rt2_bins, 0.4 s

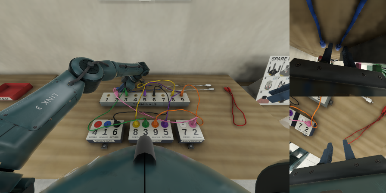R 325 -414 216, 27 23 -93, 66 -75 0, 30. L 562 160 16, -10 71 -69, -99 -14 0, 29. Base. Head 0 46. Camera 109 0 432, 70 0 -72, 0 -100 0

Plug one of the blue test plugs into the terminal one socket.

0 128 128 128 128 128 128 187 128 128 130 129 128 128 255 128 128 128 128 128
